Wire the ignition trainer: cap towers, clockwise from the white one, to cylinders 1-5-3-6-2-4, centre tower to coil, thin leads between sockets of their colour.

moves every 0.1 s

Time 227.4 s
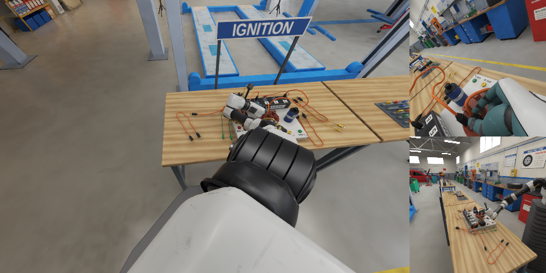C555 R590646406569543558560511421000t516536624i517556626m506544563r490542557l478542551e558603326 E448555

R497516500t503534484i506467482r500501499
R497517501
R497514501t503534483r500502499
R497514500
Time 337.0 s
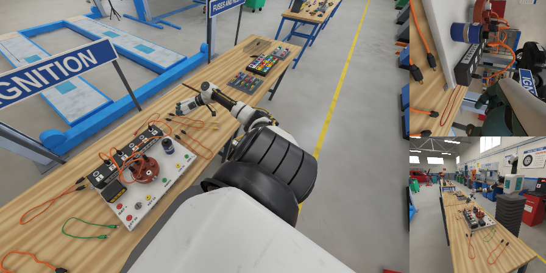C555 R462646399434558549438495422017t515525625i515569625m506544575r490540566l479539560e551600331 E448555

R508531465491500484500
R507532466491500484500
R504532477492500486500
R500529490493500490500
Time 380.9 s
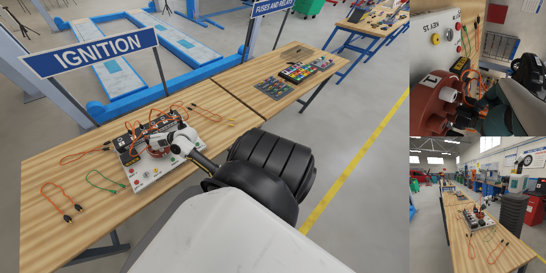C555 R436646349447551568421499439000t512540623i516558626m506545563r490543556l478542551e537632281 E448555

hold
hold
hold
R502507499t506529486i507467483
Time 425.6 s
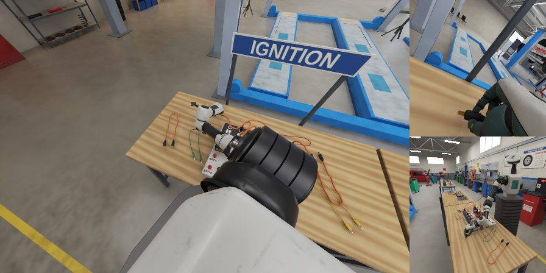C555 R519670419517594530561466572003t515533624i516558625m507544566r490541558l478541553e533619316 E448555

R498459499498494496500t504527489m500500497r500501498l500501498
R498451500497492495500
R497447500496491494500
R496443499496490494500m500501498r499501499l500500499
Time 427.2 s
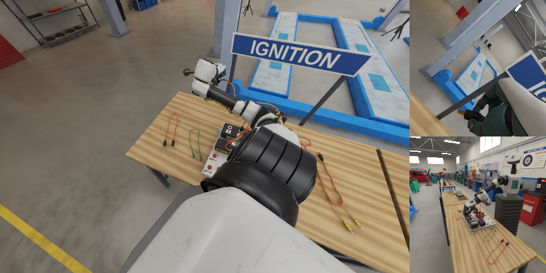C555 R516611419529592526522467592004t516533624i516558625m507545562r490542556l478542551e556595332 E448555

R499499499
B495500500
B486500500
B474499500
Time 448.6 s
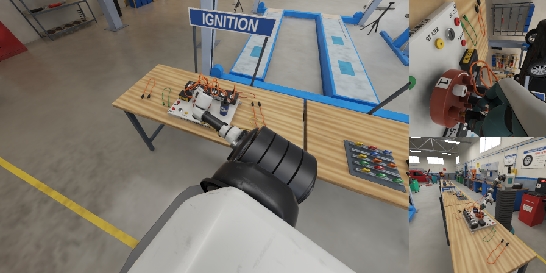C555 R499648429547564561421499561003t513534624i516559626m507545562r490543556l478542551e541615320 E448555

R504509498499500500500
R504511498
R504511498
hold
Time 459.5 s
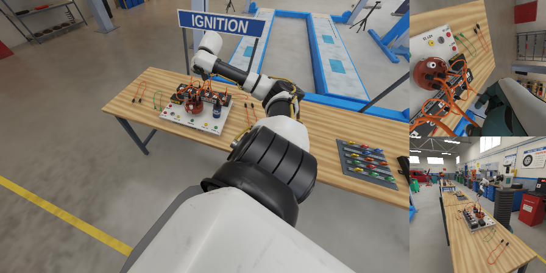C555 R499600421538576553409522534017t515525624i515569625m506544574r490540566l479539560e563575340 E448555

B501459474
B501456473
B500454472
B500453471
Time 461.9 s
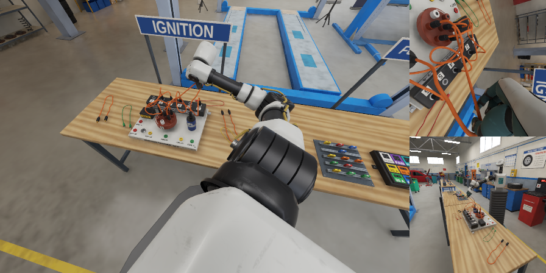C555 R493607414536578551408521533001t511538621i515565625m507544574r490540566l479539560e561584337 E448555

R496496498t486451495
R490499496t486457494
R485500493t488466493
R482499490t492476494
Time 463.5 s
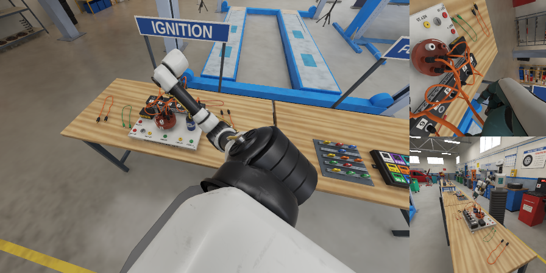C555 R467608402536578552408520533038t515510625i514582625m506544574r490540566l479539560e516611327 E448555

R499495497
R499494496
R498494496
R498493496
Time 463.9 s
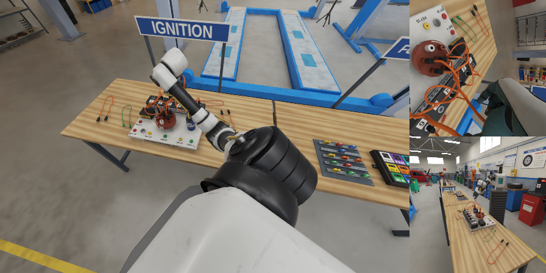C555 R466606401536578552408520533038t515511625i514582625m506544574r490540566l479539560e515611327 E448555

R498493496501500500500
R498493496
R498493495
R498493495
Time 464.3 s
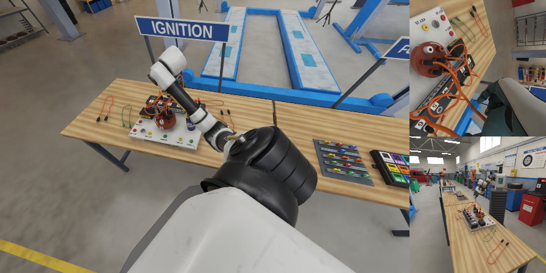C555 R465604400536578552408520533038t515511625i514582625m506544574r490540566l479539560e513611327 E448555

R498493496500500499500
R498493496
R498493496
R499493495501500500500t500500499
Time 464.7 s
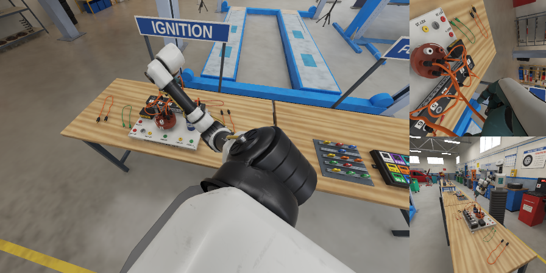C555 R465602399536577552408521533037t515511625i514582625m506544574r490540566l479539560e510610327 E448555

R499493495
R498493496
R498493496
R498493496
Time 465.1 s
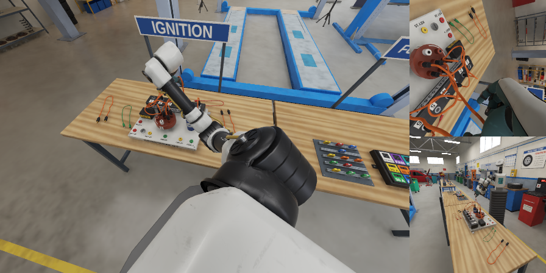C555 R464600398536577553408521533037t515511624i514582625m506544574r490540566l479539560e508610326 E448555

R498493495t499499500
R498493495501500499500
R499493495
R499493496
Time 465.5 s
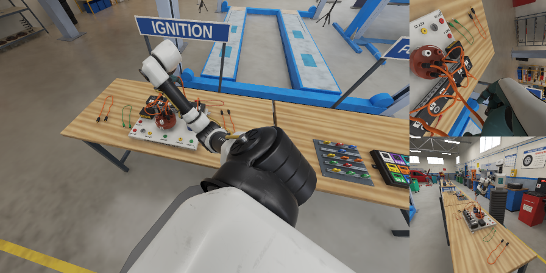C555 R463598396537576553408521533037t515511624i514582625m506544574r490540566l479539560e506610326 E448555

R498492496
R498492495t499498501
R498492495
R498492495t498497500
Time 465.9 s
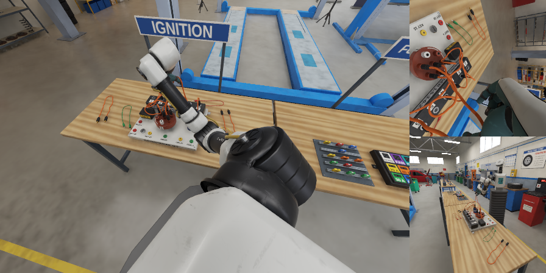C555 R462596395537576553408521533036t517512625i514582625m506544574r490540566l479539560e504609325 E448555

R498491495
R500498498500500500500t496497499
hold
R501498499500500499500t495496500
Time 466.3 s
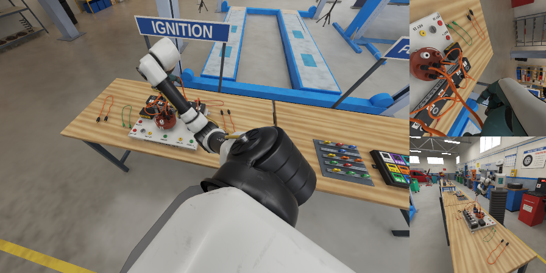C555 R462596395536576554408520533037t516511624i514582625m506544574r490540566l479539560e504610325 E448555

hold
hold
hold
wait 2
Rt497499499 B499502500
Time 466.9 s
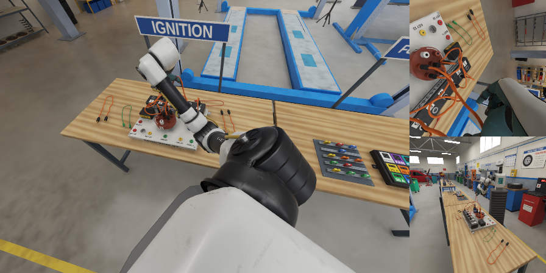C555 R462596395537576554408521533038t515510625i514582625m506544574r490540566l479539560e503609325 E448555

B498504500
B497507500
B496508500
B496510500
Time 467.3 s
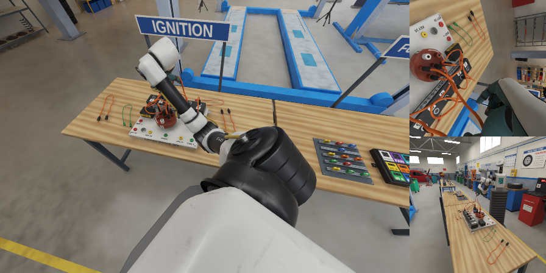C555 R462596395537576554408521533037t515511624i514582625m506544574r490540566l479539560e503609325 E448555

B495511500
B495512500
B494513500
Rt497497500 B494514500
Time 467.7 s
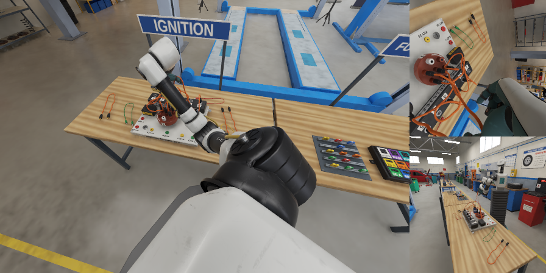C555 R462596395536576554408521533037t514511624i514582625m506544574r490540566l479539560e503609325 E448555

B493514499
Rt498497500 B493514499
Rt500499500 B493515500
Rt501499500 B494515500
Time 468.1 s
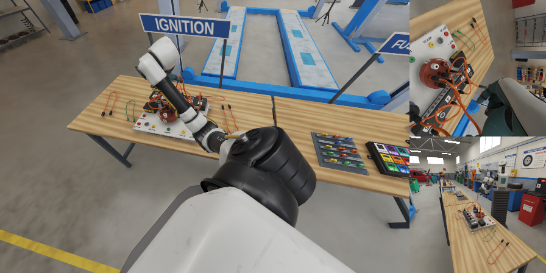C555 R462595395537576554408521533039t512509624i514582625m506544574r490540566l479539560e503609326 E448555

Rt502500500 B494514500
B494512500
Rt502500500 B495511500
Rt501500500 B495510500
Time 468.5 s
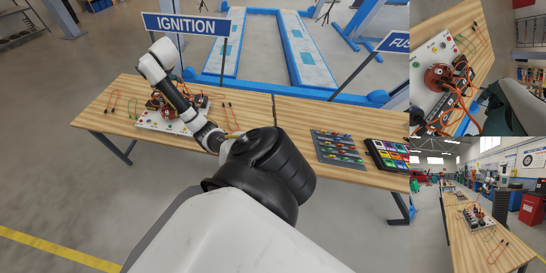C555 R462595396537576554408521533039t514510624i514582625m506544574r490540566l479539560e503609325 E448555

Rt501500500 B496509500
B497507500
B498506500
Rt500501500
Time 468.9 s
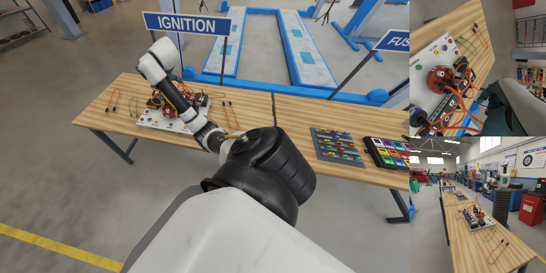C555 R462595396537576554408521533038t515510624i514582625m506544574r490540566l479539560e503609326 E448555

B499501500
hold
hold
hold
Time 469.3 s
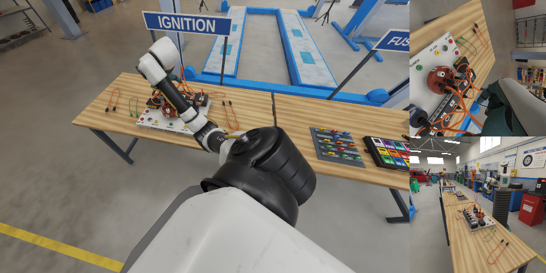C555 R462596396537576554408521533038t515511624i514582625m506544574r490540566l479539560e503609326 E448555

hold
hold
R500498498
hold
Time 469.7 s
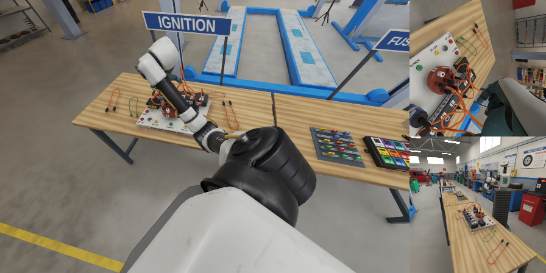C555 R462595395537576554408521533037t515511624i514582625m506544574r490540566l479539560e503609326 E448555

hold
R511498497t500502500i501497500
R522498495t500512500i501488500
R530498494502499499500
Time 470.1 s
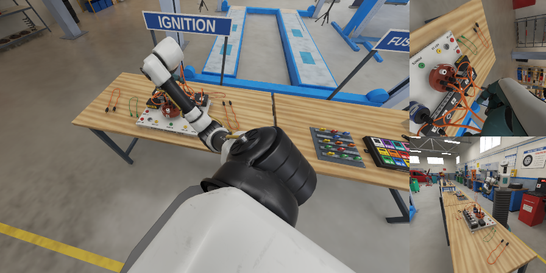C555 R465596395537576554408521533036t515512624i515581625m506544574r490540566l479539560e510609327 E448555

R532500494504496497500t500511500i500493500
R530508493508492493500t500502500i500496500
R527519491510488489500t500502500
R520535491507485488500i500497500
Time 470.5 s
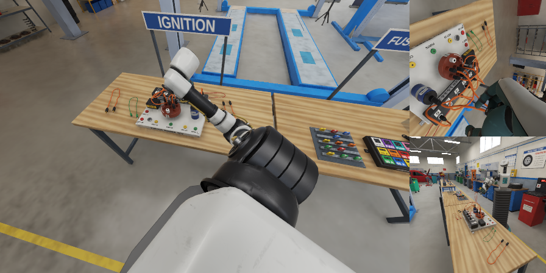C555 R479600393537566565407527526020t515522624i515570625m506544574r490540566l479539560e537609328 E448555

R514547492501483489500t500511498i501489498m500500498r500500498l500500498
R511552494497484491500t500504499i500495499m499500500r500501500l501500500
R511553496495486493500t499500500i499502500m500500501r500500501
R511553496493488497500i499506501r500500501l500500501
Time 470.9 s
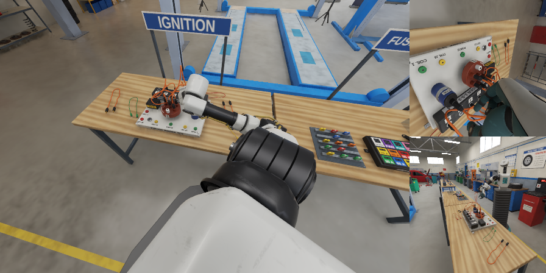C555 R485621391530562572409540504011t515528623i516564624m506544574r490541566l479539559e559602325 E448555

R511550496492491500500t500497501
R510544497491494503500
R508536497491497506500
R505525498493500508500
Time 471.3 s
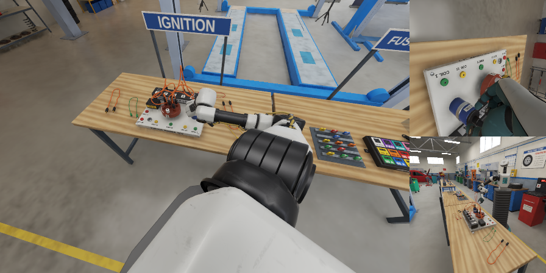C555 R489641389521572566407537490016t515525624i515569625m507544575r490540566l478539560e570593324 E448555

R503516499494502509500
R501507499497502506500
R500501499499501502500
hold
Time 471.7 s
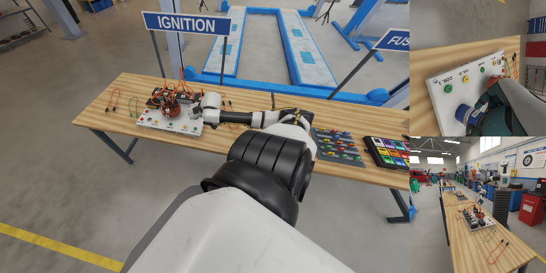C555 R491646389516577562404528491016t515525624i515569625m507544575r490540566l478539560e573588325 E448555

hold
hold
hold
R498499501
hold
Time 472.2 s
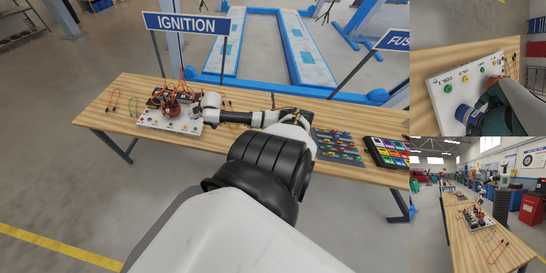C555 R490646389516577562405528490016t515525624i515569625m507544575r490540566l478539560e573589325 E448555

hold
hold
B501497497
B505488489
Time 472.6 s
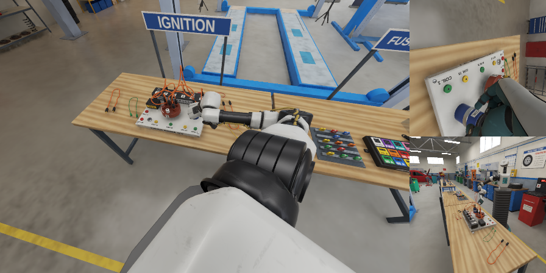C555 R490646390516577562405528490016t515525624i515569625m507544575r490540566l478539560e573589325 E448555

R500500500 B511476477
B516464465
B520454456
B522447450
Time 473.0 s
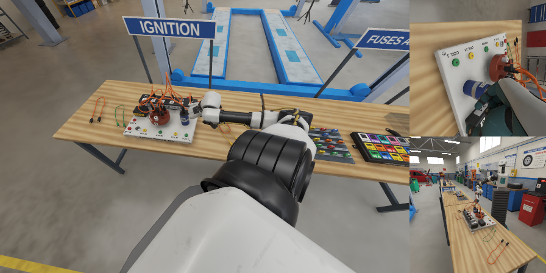C555 R491646391517577562405528491016t515525624i515569625m507544575r490540566l478539560e574589326 E448555

B523442446
B523442445
B522445448
B520451454
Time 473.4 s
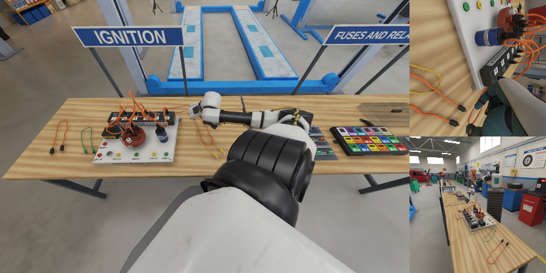C555 R491647389516577562405528490016t515525624i515569625m507544575r490540566l478539560e573589323 E448555

B517461462
B512471472
B507484484
hold
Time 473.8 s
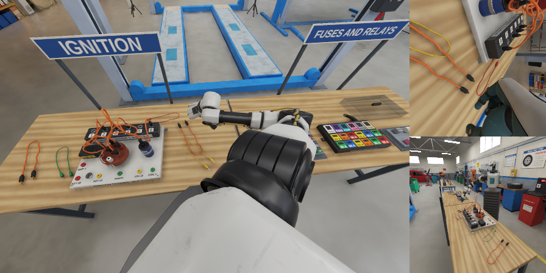C555 R490646388516577562404528490016t515525624i515569625m507544575r490540566l478539560e572589322 E448555

hold
hold
hold
hold
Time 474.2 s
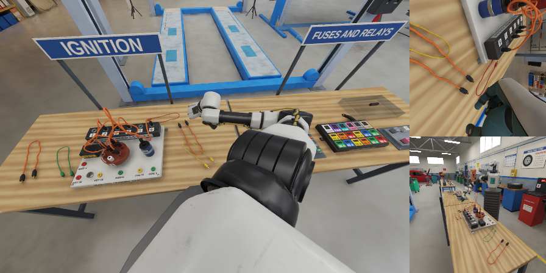C555 R490645389516577562405528491016t515525624i515569625m507544575r490540566l478539560e573589325 E448555

hold
hold
hold
hold
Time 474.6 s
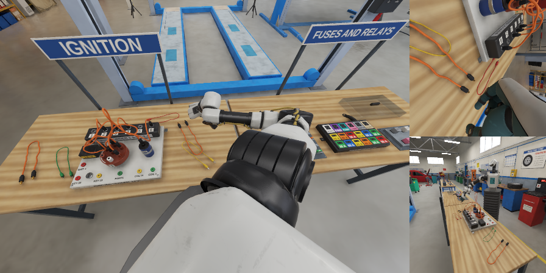C555 R490646389516577562405528490016t515525624i515569625m507544575r490540566l478539560e573589324 E448555

hold
R491503501500497502500
R481508504501494505500
R472513505501491507500
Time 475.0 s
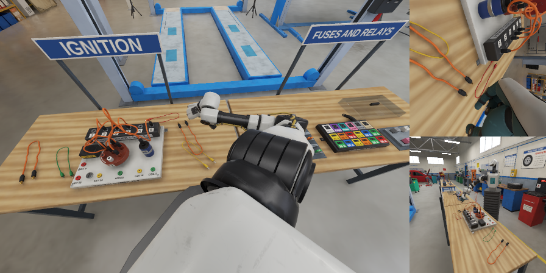C555 R488647390513577562404526488016t515525624i515569625m507544575r490540566l478539560e570596322 E448555

R465516505502489508500
R458519506502487510500
R455521507502486511500
R456521507503486512500
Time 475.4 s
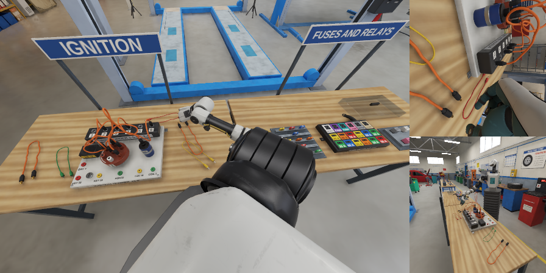C555 R469656393489576564405512470016t515525624i515569625m507544575r490540566l478539560e553613316 E448555

R462521506503487511500
R477523505502489508500
R490525504501492506500
R498521502
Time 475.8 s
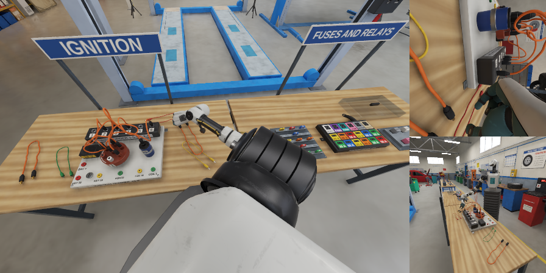C555 R458665395471572563410502456016t515525624i515569625m507544575r490540566l478539560e542617316 E448555

R500516500501498501500
R499507499
R500502499500500500500
hold
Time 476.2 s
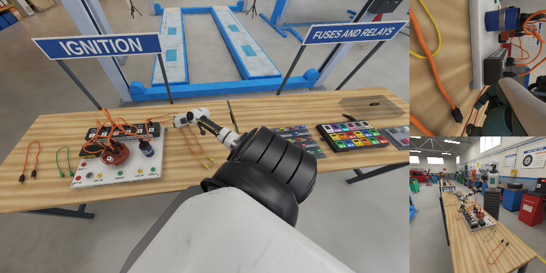C555 R457671396467570563411500454016t515525624i515569625m507544575r490540566l478539560e540618316 E448555

hold
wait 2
R500498498
R501498498
hold
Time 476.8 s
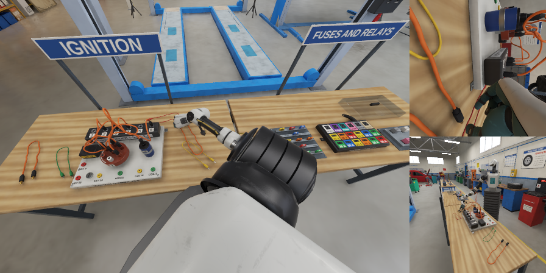C555 R457671396467571563411500454016t515525624i515569625m507544575r490540566l478539560e540618316 E448555

hold
hold
R498504501499500499500
R497510503498500499500
